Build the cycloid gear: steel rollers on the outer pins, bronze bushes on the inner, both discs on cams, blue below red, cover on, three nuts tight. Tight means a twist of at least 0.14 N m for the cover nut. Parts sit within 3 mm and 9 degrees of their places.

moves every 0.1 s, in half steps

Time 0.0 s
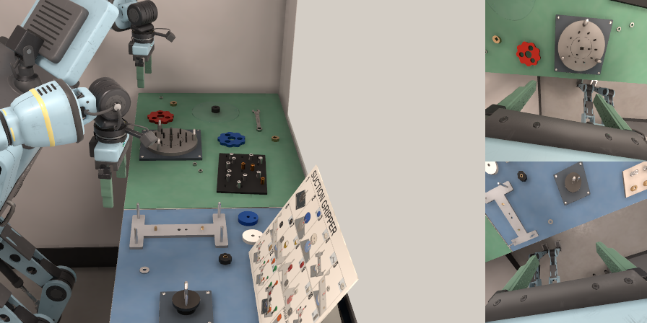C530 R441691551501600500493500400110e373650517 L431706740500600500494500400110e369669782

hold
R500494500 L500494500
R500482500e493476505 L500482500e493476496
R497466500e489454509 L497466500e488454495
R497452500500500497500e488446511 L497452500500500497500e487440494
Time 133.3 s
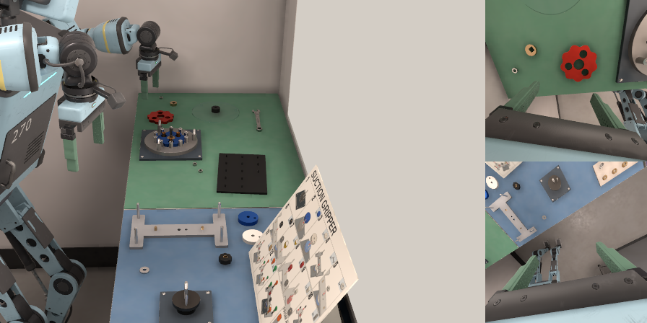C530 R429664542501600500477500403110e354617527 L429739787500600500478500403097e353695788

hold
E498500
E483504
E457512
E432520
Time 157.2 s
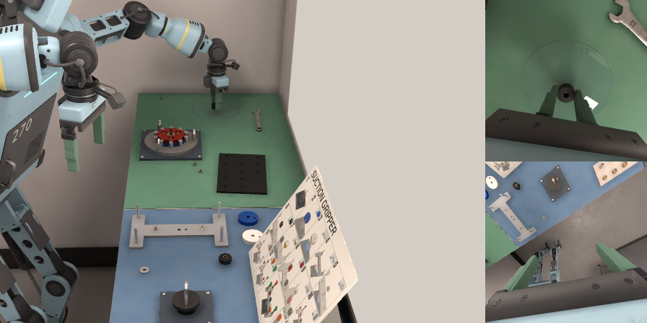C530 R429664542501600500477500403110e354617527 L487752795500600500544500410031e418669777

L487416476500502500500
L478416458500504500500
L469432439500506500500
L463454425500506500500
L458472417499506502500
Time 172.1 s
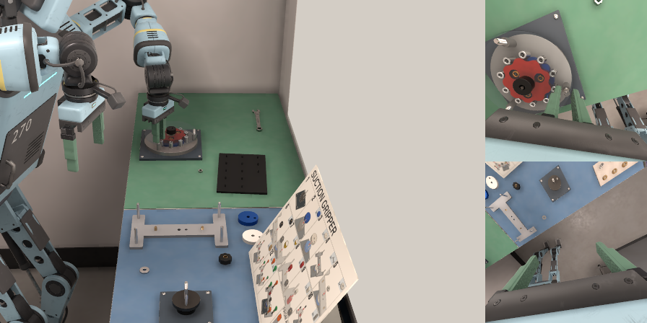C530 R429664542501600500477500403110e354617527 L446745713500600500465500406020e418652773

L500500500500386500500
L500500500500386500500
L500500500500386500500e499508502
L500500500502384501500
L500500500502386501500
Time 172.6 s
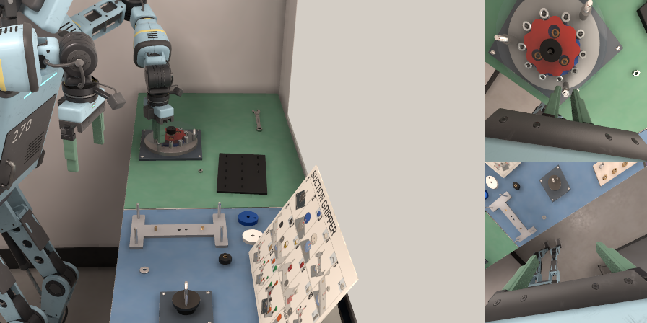C530 R429665542501600500477500403110e354617527 L446746713500600500567500425020e418653774

L501500498500412500480
L500500500498458499500
hold
L501500498500500500500
L501500498500526500500e501502498
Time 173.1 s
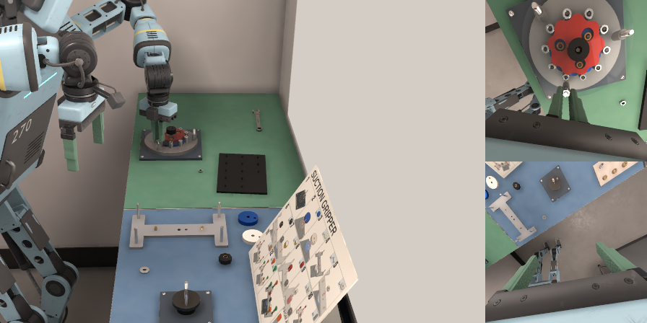C530 R429664542501600500477500403110e354617527 L445745713500600500591500458012e418654774

L501500498500572500500
L501500498498606499500
L501500498498616499500e500500500
L501500498500614500500
L501500498500614500500
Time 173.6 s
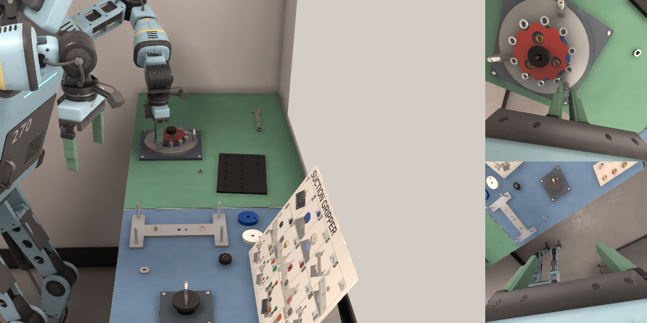C530 R429664542501600500477500403110e354617527 L446746712500600500523500403012e418653774

L501500498498614499500
L500500500498616499500e498500499
L500500500500614500500
L500500500500614500500
L500500500498614499500e499502502
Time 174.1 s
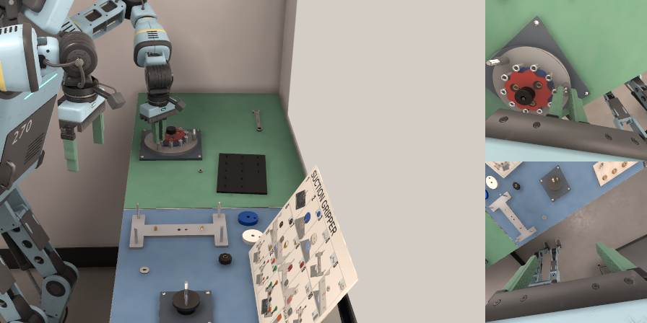C530 R429664542501600500477500403110e354617527 L445746712500600500424500435012e418652773

L502500501498614499500
L502500501500614500500
L502500501501614498500
L502500501501614498500
L502500501500614500500e501498498
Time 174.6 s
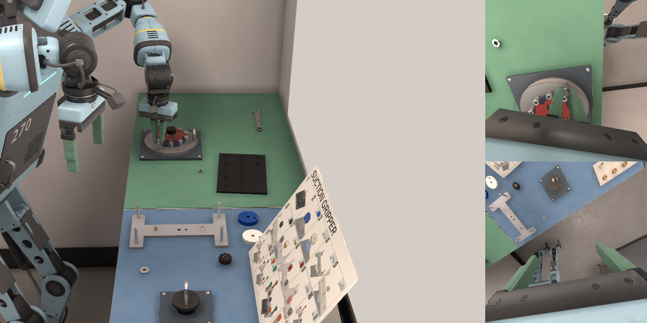C530 R429665542501600500477500403110e354617527 L445746712500600500407500537012e419650772

L502500501498616499500
L503500500498616499500
L503500500500614497500
L503500500500614497500e500500500
L503500500498614499500
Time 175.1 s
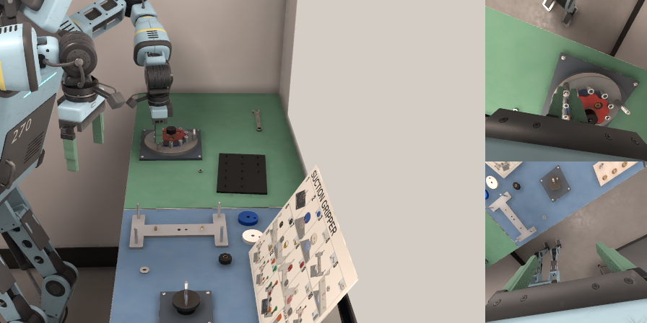C530 R429664542501600500477500403110e354617527 L445746712500600500490500600012e419650772

L503500500498614499500
L503500500498616499500
L503500500498614499500
L503500500498588499500e499504502
L503500500500542497500
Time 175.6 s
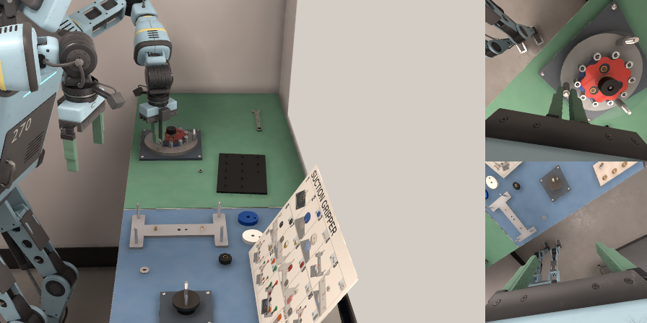C530 R429664542501600500477500403110e354617527 L445746713499600500579500561012e419649771

hold
L503500500500500500500
hold
hold
L503500500500500500514
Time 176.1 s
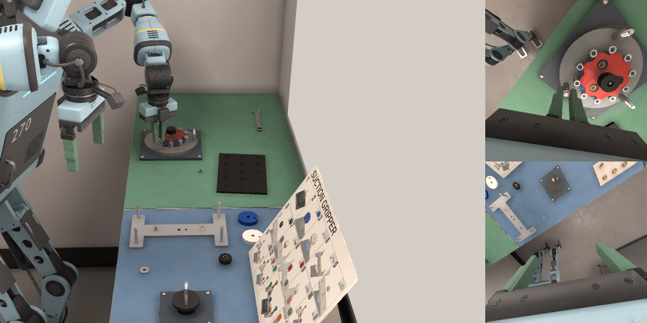C530 R429664542501600500477500403110e354616527 L445746713500600500582500557012e419649771

L503500500500500500508
hold
hold
L498500499500472500500
L498500499500426500500
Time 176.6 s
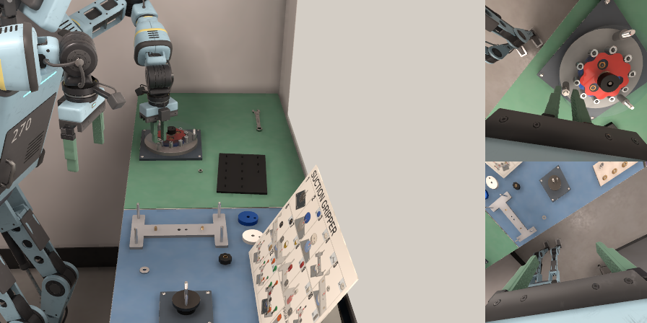C530 R429664542501600500477500403110e354616527 L446746712500600500581500559020e419649771

L500500500500396500500
L500500500500386500500
L500500500502386501500
L500500500502386501500
L500500500500386500500e497508505
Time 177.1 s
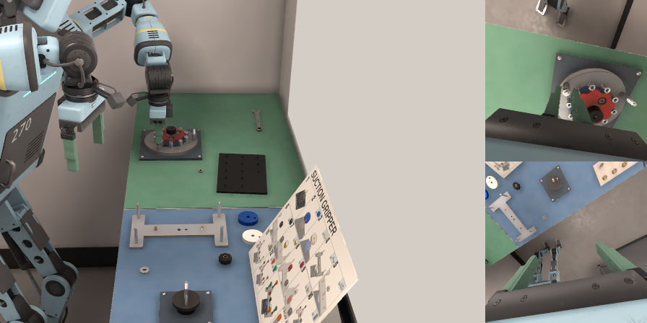C530 R429664542501600500477500403110e354616527 L446746712500600500484500599020e419649771

L499500502500386500500
L499500502500386500500
L501498498500386500500
L501500498502384501500e502504501
L500500500502386501500
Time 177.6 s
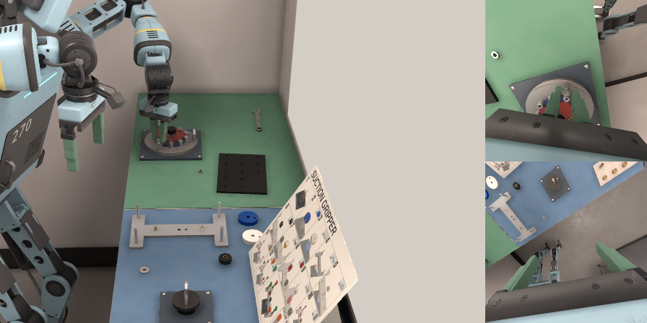C530 R429664542501600500477500403110e354617527 L446746712500600500405500531020e419651772

L500500500500386500500
L500500500500384500500
L500500500500386500500
L500500500500386500500e497512508
L500500500499386502500
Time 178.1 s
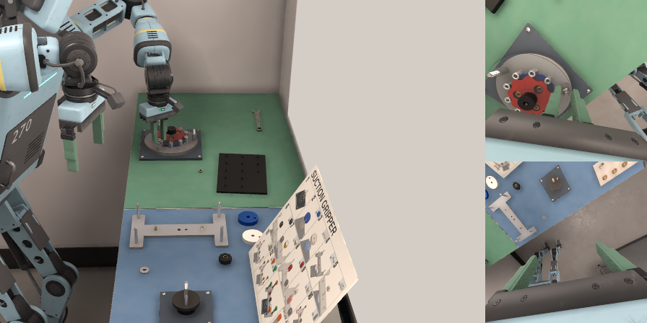C530 R429664542501600500477500403110e354617527 L446746712500600500421500438020e418653773

L500502500499386502500
L499504502502386501500
L500498500500386500500
L500498500500386500500
L500500500500384500500
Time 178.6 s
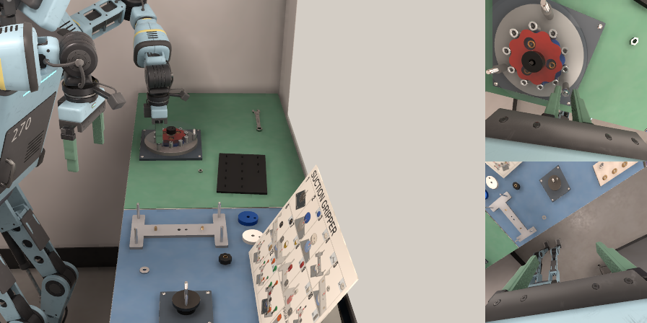C530 R429664542501600500477500403110e354616527 L446746712500600500529500404020e418653774

L500500500500384500500
L500500500500386500500e498510503
L500500500500412500480
L498500499500458500500
L501498498500490500500
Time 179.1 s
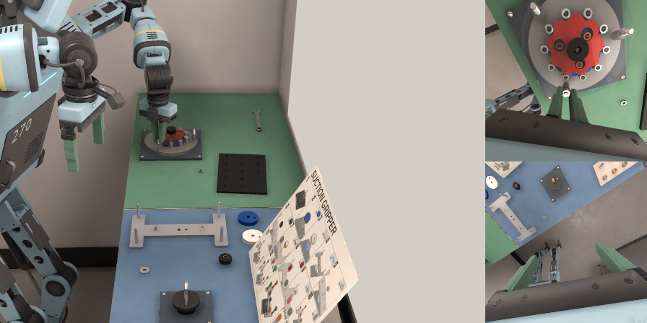C530 R429664542501600500477500403110e354617527 L445746713500600500591500458012e418655774

hold
L501500498500528500500
L501500498498574499500
L501500498498604499500
L501500498500614500500e502496497
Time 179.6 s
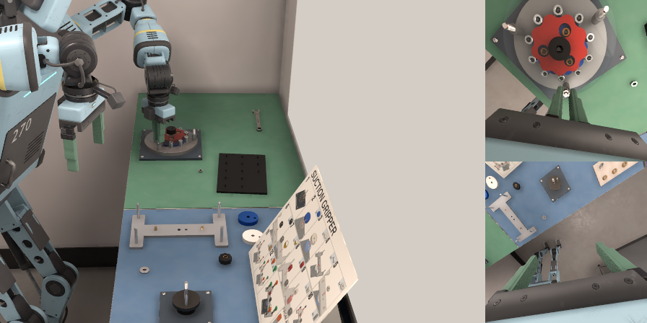C530 R429664542501600500477500403110e354617527 L446746713500600500562500422012e418653774

L501500498500616500500
L501500498498614499500
L500500500498614499500
L500500500500614500500e501498498
L500500500500614500500
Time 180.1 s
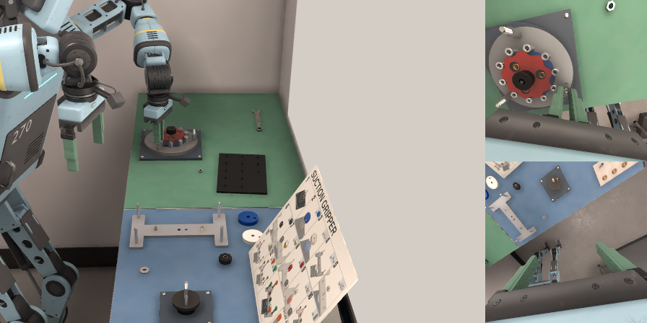C530 R429664542501600500477500403110e354617527 L446746712500600500459500409012e418653773

L500500500500614500500
L500500500500614500500
L500500500500614500500
L502500501498614499500e498502503
L502500501498614499500
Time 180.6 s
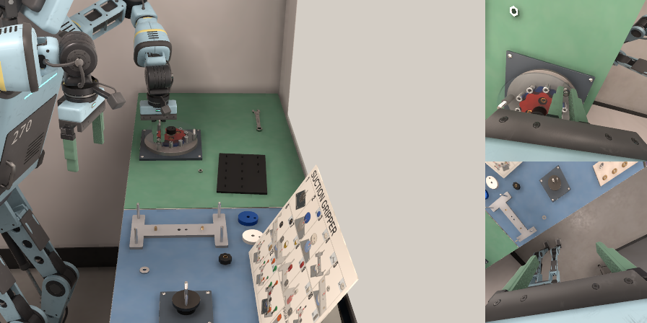C530 R429664542501600500477500403110e354617527 L445746712500600500400500494012e419651773

L502500501501614498500
L502500501501614498500
L502500501498616499500e498500499
L502500501498616499500
L503500500500614497500
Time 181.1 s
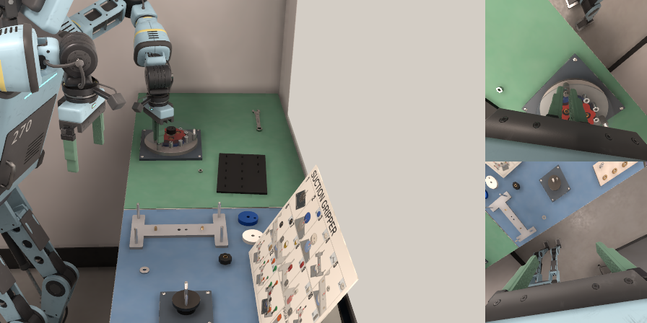C530 R429665542501600500477500403110e354617527 L445746712499600500449500586012e419650772

L503500500500614497500e502496497
L503500500500614500500
L503500500500614500500
L503500500498614499500e498504503
L503500500498616499500
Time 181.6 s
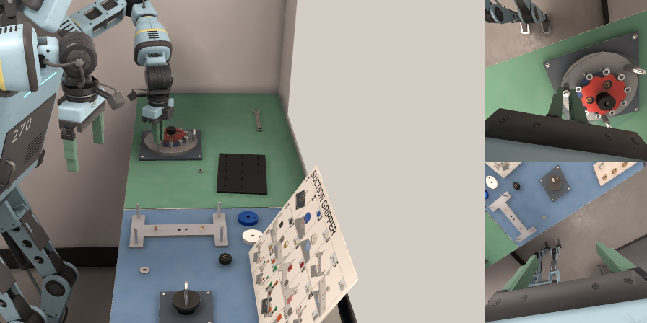C530 R429665542501600500477500403110e354617527 L445746713499600501553500585012e419649771

L503500500498588499500
L503500500498542499500
hold
hold
L501500498498500499514
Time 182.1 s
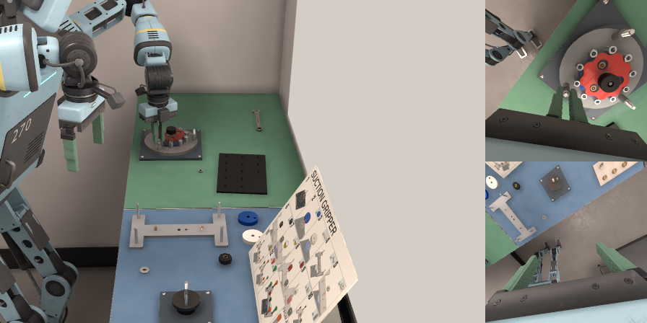C530 R429664542501600500477500403110e354617527 L445746713500600500582500557012e419649771

L501500498500500500508
hold
hold
L500500500498490499500
L500500500500450500500
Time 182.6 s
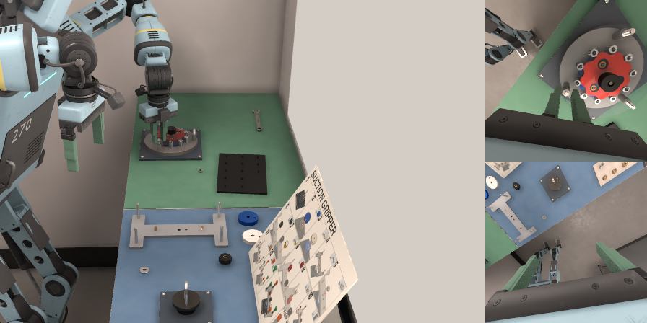C530 R429664542501600500477500403110e354617527 L446746712500600500581500559020e419649771

L500500500500408500500
L500500500500390500500
L500500500500386500500
L500500500502386501500
L500500500502386501500e499508504
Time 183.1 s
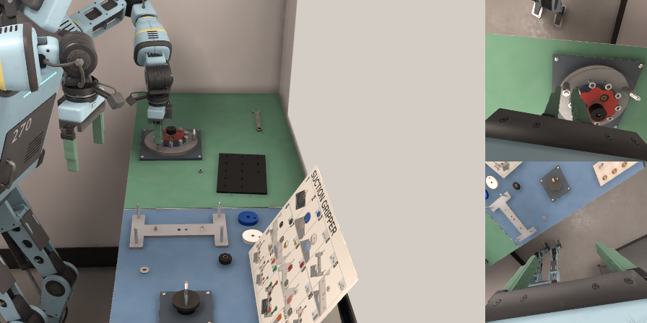C530 R429664542501600500477500403110e354617527 L446746712500600500495500600020e419649771

L500500500500386500500
L500500500500386500500
L500500500500386500500
L500500500502386501500
L500500500502386501500
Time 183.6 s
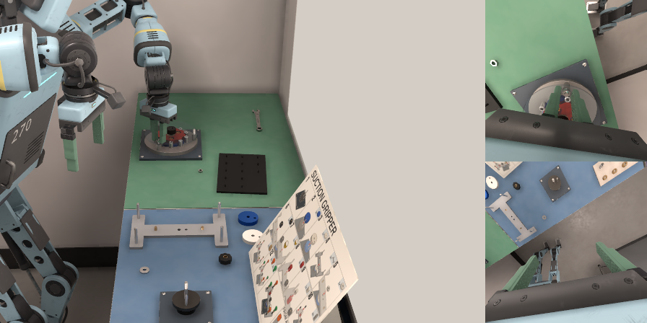C530 R429664542501600500477500403110e354617527 L446746712500600500409500541020e419651772

L500500500500386500500
L500500500500386500500e497508505
L500500500500386500500
L500500500500384500500
L500498500500386500500
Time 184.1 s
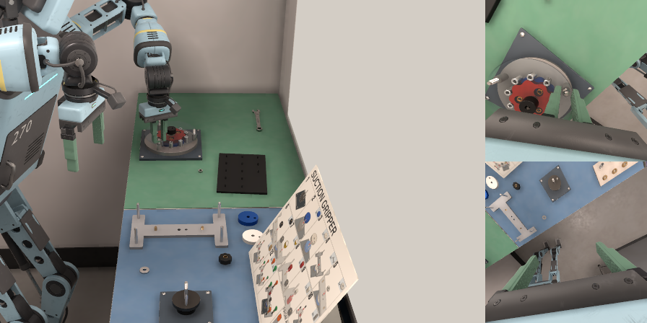C530 R429664542501600500477500403110e354617527 L446746712500600500421500438020e418652773

L500500500499386502500e499508502
L500500500500386500500
L500500500500386500500
L500500500500386500500e498510506
L500500500500384500500
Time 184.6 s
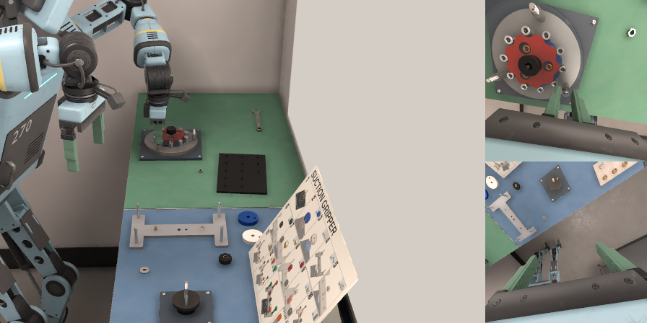C530 R429665542501600500477500403110e354617527 L446746712500600500518500402020e418654774

L500502500499384502500
L500504500499386502500
L501498498500394500480
L500498500500434500500
L500500500500478500500
